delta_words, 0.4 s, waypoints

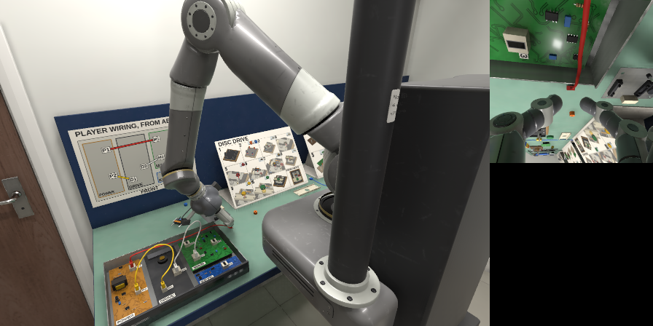R -97 504 733, 38 84 39, -63 -7 77, 24, tips 0 -25 176, 30 125 157, 0 22 178, -30 122 159. Base. Camera 1380, -2 37 93, 100 5 0

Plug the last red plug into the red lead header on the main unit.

R right 6 down 33 away 7 tipaway 1 cw 1 open 1t500500499i500500500m500500500r500503497 B500500500
